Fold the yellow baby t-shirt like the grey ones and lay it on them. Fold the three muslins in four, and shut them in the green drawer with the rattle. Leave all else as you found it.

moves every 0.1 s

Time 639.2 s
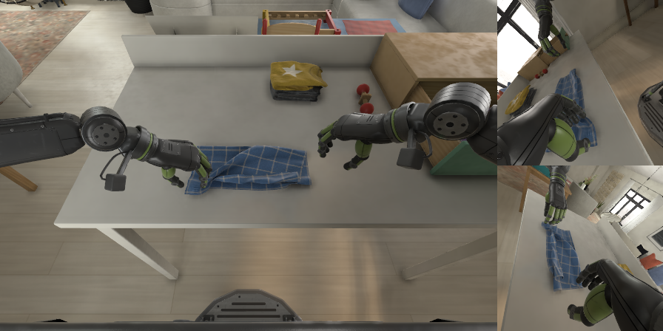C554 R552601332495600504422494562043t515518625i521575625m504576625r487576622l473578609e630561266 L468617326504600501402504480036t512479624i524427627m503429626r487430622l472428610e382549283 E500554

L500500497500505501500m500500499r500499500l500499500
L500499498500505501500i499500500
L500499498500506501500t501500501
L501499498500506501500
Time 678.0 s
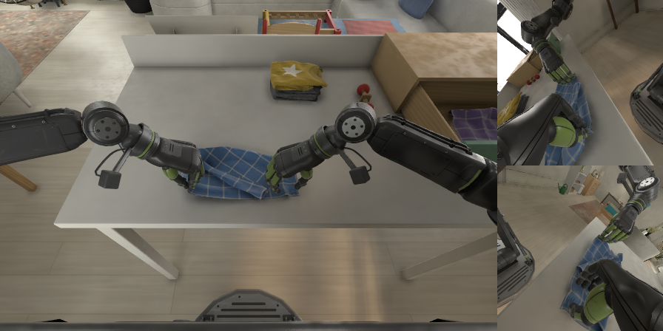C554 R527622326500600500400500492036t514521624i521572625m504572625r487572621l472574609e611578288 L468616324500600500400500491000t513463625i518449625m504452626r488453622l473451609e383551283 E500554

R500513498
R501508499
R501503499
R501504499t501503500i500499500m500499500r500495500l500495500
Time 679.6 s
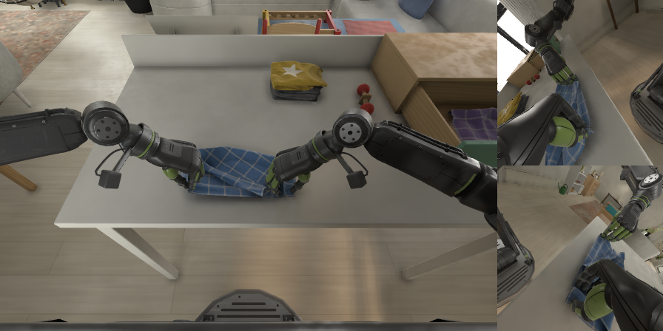C554 R527626326500600500400500491023t515530624i521567625m504567625r487562621l472565609e611579287 L468616324500600500400500491000t513463625i518449625m504452626r488453622l473451609e383551283 E500554

Rm500499500
R502503499
Ri500499500r500499500l500499500
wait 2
Rt500503499i500496499m500498500
R501503499t501513496i500491498m500495499
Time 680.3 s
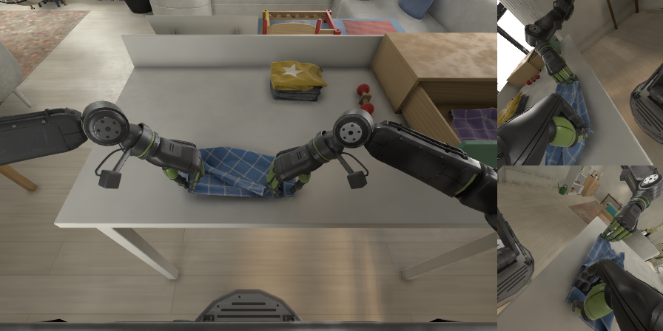C554 R527626326499600500400499491021t516530624i521567625m504566625r487561621l472563609e611579287 L468616324500600500400500491000t513463625i518449625m504452626r488453622l473451609e383551283 E500554

Rt502522492i500486496m500493498
R501502499t502521492i499487496m500494498r500499500l500499500
Ri499489497m500495499r500498500l500498500
R501502499r500498500l500498500
Rt501510496i500489497m500496499r500497500l500497500
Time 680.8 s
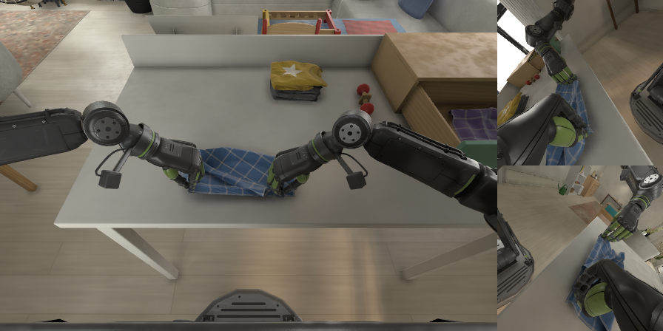C554 R527626326499600500400499491000t516546619i520559624m504558623r487560621l472562609e611580287 L468615324500600500400500491000t513462625i518449625m504452626r488453622l473451609e383551283 E500554

R500503499t501511496l500497500
Rt501512495i500488496m500496499r500497500
R500503499l500498500
R500503499t501513494r500498500
Ri499488496m500496499
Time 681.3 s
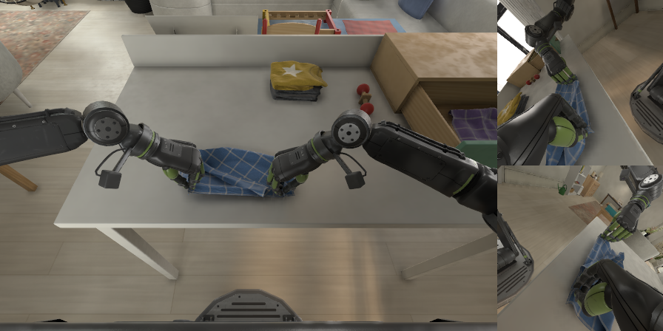C554 R526626326499600500400499491000t516546619i522558624m504556623r487556621l472558609e610580287 L468616324500600500400500491000t513462625i518449625m504452626r488453622l473451609e383551283 E500554

R499502498l500499500
Ri499488496r500499500
R500503499t502514494i499487496m500496499l500498500
Rr500499500
Rt502515494r500499500
Rt502516493i499486495m501495498r500498500l500499500 L500499499
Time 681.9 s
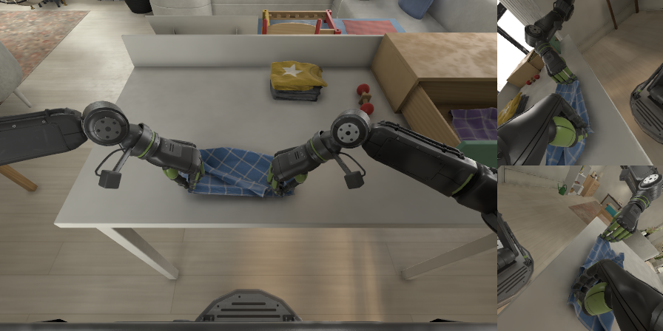C554 R526626326499600500400499491000t516546620i522557625m504555624r487554621l472556609e610580288 L468616324500600500400500491000t513462625i518449625m504452626r488453622l473451609e383551283 E500554

R500503499l500499500
Rt502516492l500498500
R501503498t502517492m500495498r500499500
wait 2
R501500498i498486495m500494498r500499500
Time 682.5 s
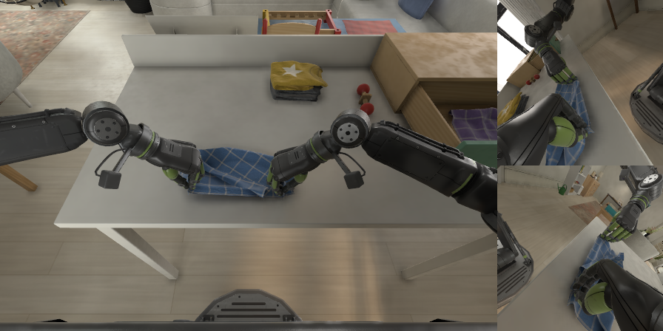C554 R525626326499600500400499491000t516546621i522556625m504555624r487552621l472554609e610580288 L468616324500600500400500491000t513462625i518449625m504452626r488453622l473451609e383551283 E500554

R501496498
R500490499t503517492i498485494
R500485499t503518492m500494497r500499500l500499500
R500483499
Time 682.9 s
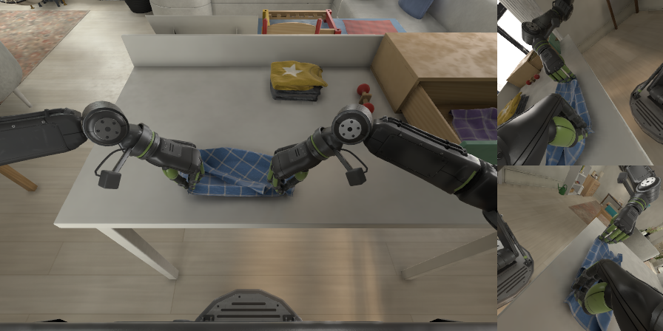C554 R525623326500600500400500491000t515546621i523556625m504554624r487551621l472554609e610578288 L468615324500600500400500491000t513463625i518449625m504452626r488453622l473451609e383551283 E500554

R500484499i497485494
R499487499t503518491m501493497r500499500l500499500
R500490499
R500494499i499484493
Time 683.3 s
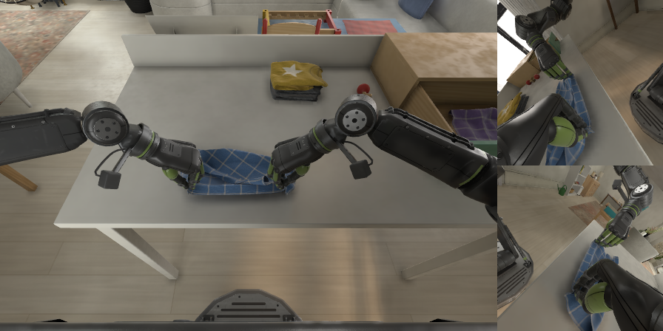C554 R525617325500600500400500491000t514547621i521557626m504554624r487550622l472552609e610576289 L468615324500600500400500491000t513463625i518449625m504452626r488453622l473451609e383551283 E500554

hold
hold
hold
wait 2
R500492500 L501492500
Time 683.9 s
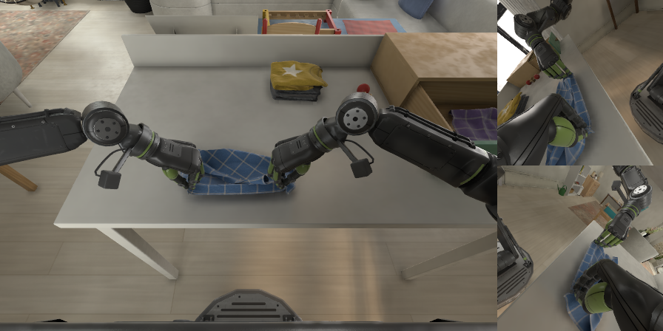C554 R525616325500600500400500491000t515547621i521557626m504554625r487550621l472552609e610576289 L468615324500600500400500491000t513463625i518449625m504452626r488453622l473451609e383551283 E500554

R500484500 L501483501
R500474500 L500474502
R500468500 L500469503
R500465501e500493505 L501466503e501485501
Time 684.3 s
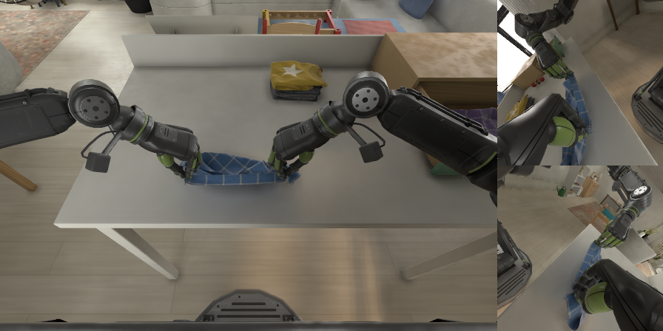C554 R525607326500600500400500491000t515547621i521557626m504554625r487550621l472552609e610573291 L468606325500600500400500491000t513463625i518449625m504452626r488453622l473451609e382547283 E500554

R500465501e498484509 L501465502
R500465501 L501465502
R501464501 L501465502
R500465500 L501465502
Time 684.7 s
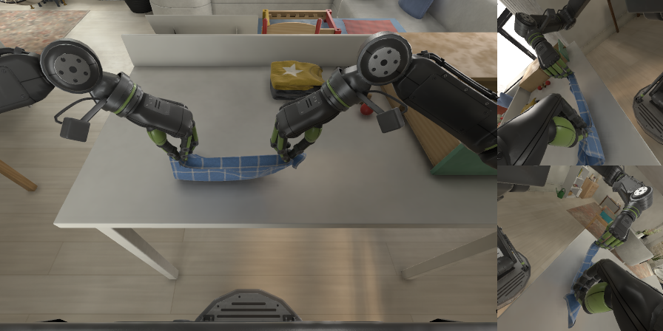C554 R525591327500600500400500491000t515547621i521557626m504554625r487550621l472552609e609566295 L468591326500600500400500491000t513463625i518449625m504452626r488453622l473451609e383541283 E500554

R500465500500501500500 L501465501
R500465500500502500500 L501465501
R501465500 L501465501e504484502
R501465499500501500500 L501465501499501500500
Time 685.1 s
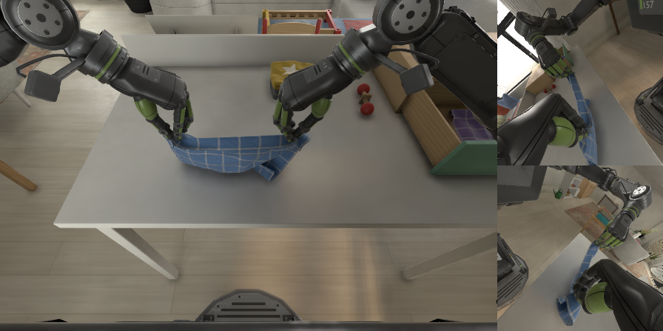C554 R525575327500600500400500493000t515547621i521557626m504554625r487550621l472552609e608559298 L468574327500600500400500491000t513463625i518449625m504452626r488453622l473451609e384536283 E500554

R501465500500502500500 L500465501
R500465500 L500465500
R500465499500501500500 L501465500
R500465499500501500500 L501465500
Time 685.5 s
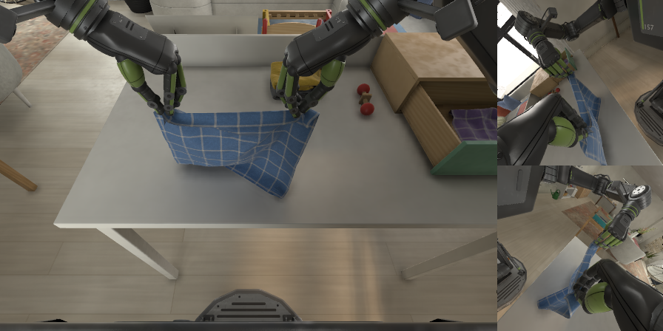C554 R525562327500600500400500495000t515547621i521557626m504554625r487550621l472552609e605551301 L468561327500600499400500492000t513463625i518449625m504452626r488453622l473451609e386531284 E500554

R500466500500502500500e493478505 L501465500500501500500e507484503
R500465500 L501465500
R501466499500501500500 L500466500
R500472498500501500500 L500472499
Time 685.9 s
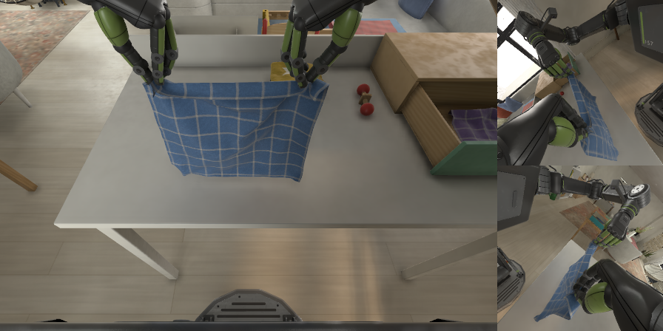C554 R525547328500600500400500497000t515547621i521557626m504554625r487550621l472552609e602543303 L468546328500600499400500493000t513463625i518449625m504452626r488453622l473451609e389524286 E500554

R500480499 L500479499
R501489499 L501489499
hold
hold
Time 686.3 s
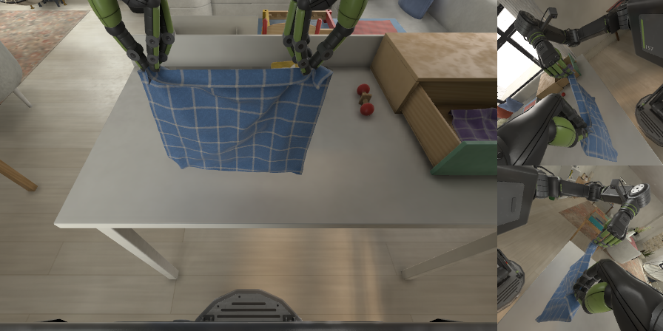C554 R525542328500600500400500498000t515547621i521557626m504554625r487550621l472552609e600540304 L468541328500600499400500493000t513463625i518449625m504452626r488453622l473451609e390522286 E500554

R500500499
hold
hold
L500499499
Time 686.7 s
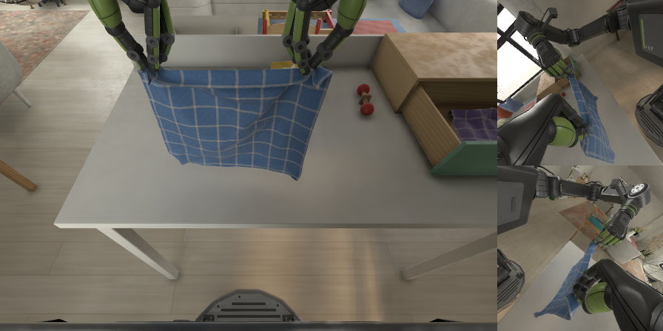C554 R525542328500600500400500498000t515547621i521557626m504554625r487550621l472552609e600540304 L468541328500600499400500493000t513463625i518449625m504452626r488453622l473451609e390522286 E500554

hold
R500499499500501500500
hold
hold
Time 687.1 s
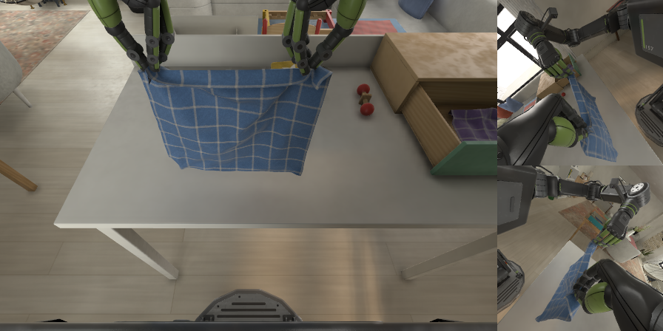C554 R525542328500600500400500499000t515547621i521557626m504554625r487550621l472552609e600540304 L468541328500600499400500492000t513463625i518449625m504452626r488453622l473451609e390522286 E500554

hold
hold
hold
hold
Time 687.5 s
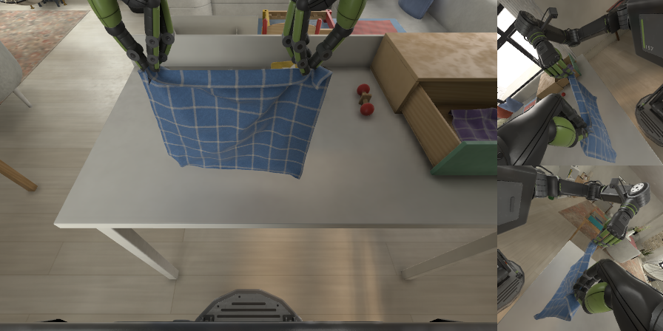C554 R525542328500600500400500499000t515547621i521557626m504554625r487550621l472552609e600540304 L468541328500600499400500492000t513463625i518449625m504452626r488453622l473451609e390522286 E500554

hold
hold
hold
hold
